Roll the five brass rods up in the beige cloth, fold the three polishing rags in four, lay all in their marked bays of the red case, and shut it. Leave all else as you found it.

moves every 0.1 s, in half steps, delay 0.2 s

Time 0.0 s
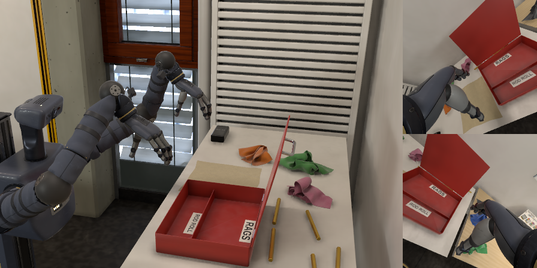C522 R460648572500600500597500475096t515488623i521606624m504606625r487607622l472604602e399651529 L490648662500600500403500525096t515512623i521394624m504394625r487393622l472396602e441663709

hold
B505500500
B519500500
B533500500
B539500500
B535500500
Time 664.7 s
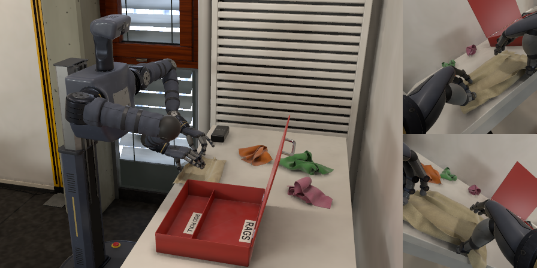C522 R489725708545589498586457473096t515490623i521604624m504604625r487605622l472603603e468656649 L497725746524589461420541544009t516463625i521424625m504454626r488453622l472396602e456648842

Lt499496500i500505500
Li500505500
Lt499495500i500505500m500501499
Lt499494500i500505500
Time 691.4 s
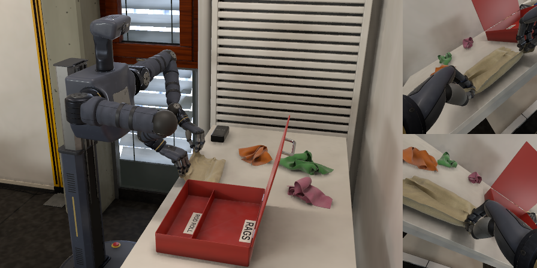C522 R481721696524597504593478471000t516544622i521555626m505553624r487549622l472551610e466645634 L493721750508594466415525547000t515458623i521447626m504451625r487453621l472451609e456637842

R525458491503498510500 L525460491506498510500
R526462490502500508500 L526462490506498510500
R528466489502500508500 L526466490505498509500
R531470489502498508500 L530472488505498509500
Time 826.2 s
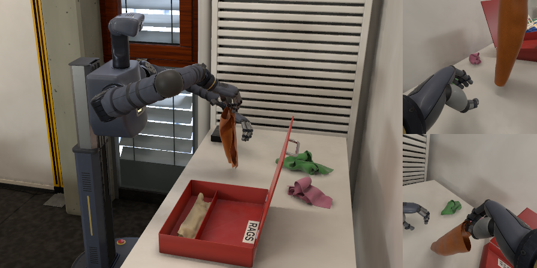C522 R531656708524595520597477495000t516543623i521556626m504554624r487549622l472551609e472606622 L543709751498586449428535561040t516480624i521426625m504425626r488425622l473423609e472665846

hold
hold
hold
hold
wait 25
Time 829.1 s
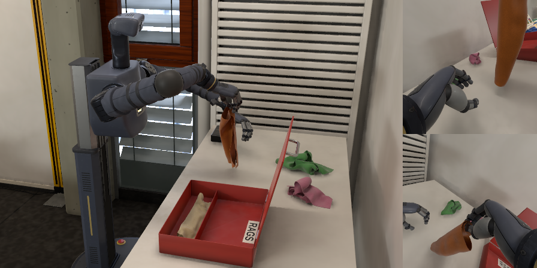C522 R531656708524595520597477495000t516543623i521556626m504554624r487549622l472551609e472606622 L543709751498586449428535561040t516481624i521426625m504425626r488425622l473423609e472665846

hold
hold
hold
hold
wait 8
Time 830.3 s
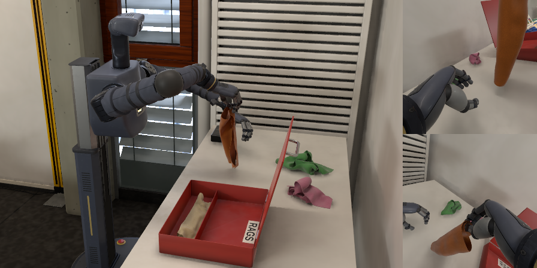C522 R531656708524595520597477495000t516543623i521556626m504554624r487549622l472551609e472606622 L543709751498586449428535561040t516481624i521426625m504425626r488425622l473423609e472665846

hold
hold
hold
hold
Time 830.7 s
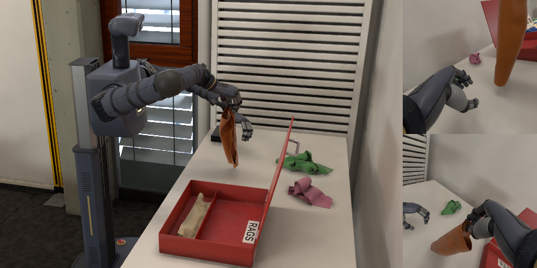C522 R531656708524595520597477495000t516543623i521556626m504554624r487549622l472551609e472606622 L543709751498586449428535561040t516480624i521426625m504425626r488425622l473423609e472665846

hold
hold
hold
hold
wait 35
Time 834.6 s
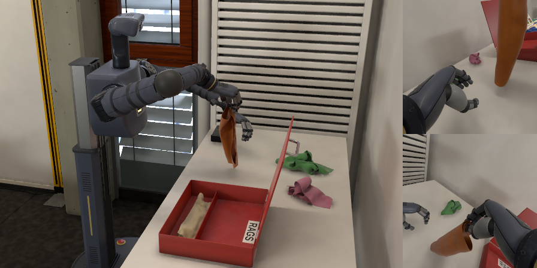C522 R531656708524595520597477495000t516543623i521556626m504554624r487549622l472551609e472606622 L543709751498586449428535561040t516480624i521426625m504425626r488425622l473423609e472665846

hold
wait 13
R478500490500506500500
R455500477498512501500 L498498501
R435498471498520501500e477474492 L497496502502498499500
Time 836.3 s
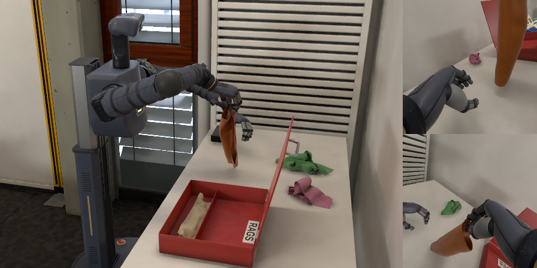C522 R531656708524595520597477494000t516543623i521556626m504554624r487549622l472551609e472606622 L543709751498586449428535561040t516481624i521426625m504425626r488425622l473423609e472665846

R427498468497526502500 L495494503503496501500
R434500473497528502500 L497492506e499484505
R445502481498528504500 L500490509501498502500
R458502487496528505500 L500490509501498502500
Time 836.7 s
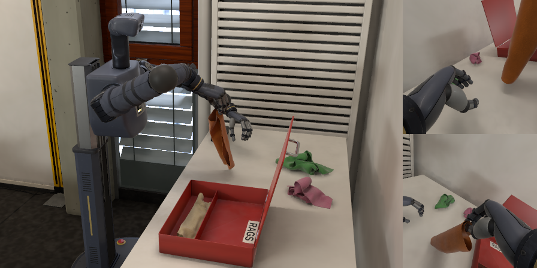C522 R517656701526595514595477479000t516543623i521556626m504554624r487549622l472551609e467601621 L542708752499587450427534560040t516481624i521426625m504425626r488425622l473423609e471664847

R470502492496528505500 L496488509501496502500
R477500497496528505500 L497484511
R484500500497528502500 L496484514502498499500
R492504502498526504500 L497484515503496501500
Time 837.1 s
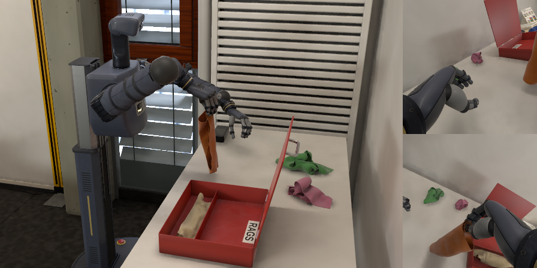C522 R508656698526596507589479460000t516543623i521556626m504554624r487549622l472551609e468596626 L542705754499587450425532558040t516481624i521426625m504425626r488425622l473423609e470661848

R504510507499522505500 L499482519502494503500
R524524521500512504500 L501478525502490503500
R543538535501502506500 L500476532502488503500
R553534544503494505500 L500478532503490505500
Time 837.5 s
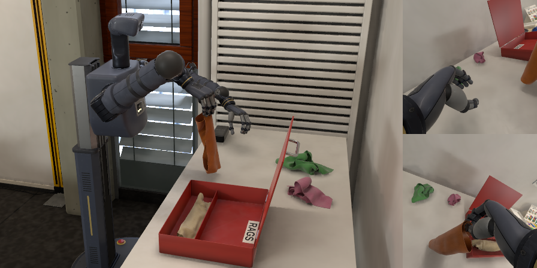C522 R508658699524597501581481445000t516543623i521556626m504554624r487549622l472551609e471593635 L542701758500588452423531556040t516480624i521426625m504425626r488425622l473423609e468657850

R553524544503488505500 L502480531505492504500
R554514543504484507500 L502482529505492504500
R555510540504482507500 L501486527503492505500
R547506533505486504500 L502490520502494503500
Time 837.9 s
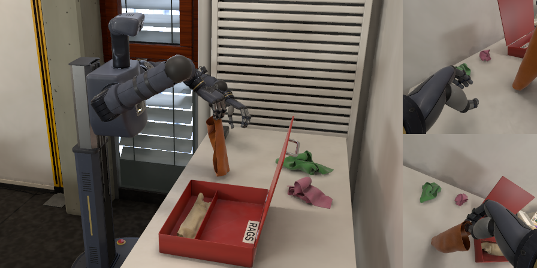C522 R519665709519598504585486449000t516543623i521556626m504554624r487549622l472551609e479599642 L542697765501589454418527550040t516481624i521426625m504425626r488425622l473423609e464652853

R533502525504490502500 L503492514501496502500
R517498513
hold
L497500499
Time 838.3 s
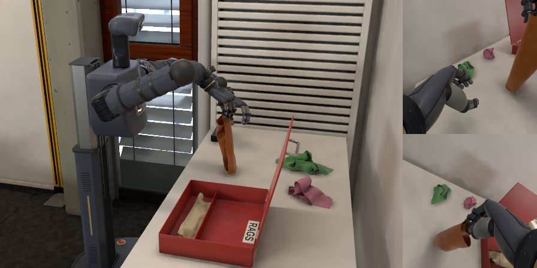C522 R528666716515599508590490457000t516543623i521556626m504554624r487549622l472551609e482603645 L543695769500589455415524547040t516481624i521426625m504425626r488425622l473423609e462650855

hold
R502500499
hold
R500500500
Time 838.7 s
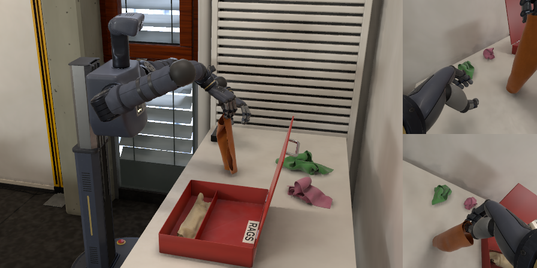C522 R528666716515599508590490457000t516543623i521556626m504554624r487549622l472551609e482603645 L542695769500589455415524547040t516480624i521426625m504425626r488425622l473423609e462650855

hold
hold
hold
hold
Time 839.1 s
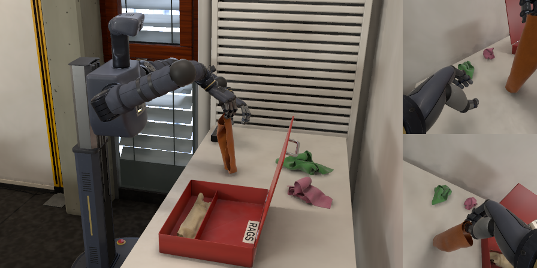C522 R528666716515599508590490457000t516543623i521556626m504554624r487549622l472551609e482603645 L542695769500589455415524547040t516481624i521426625m504425626r488425622l473423609e462650855

hold
hold
hold
hold
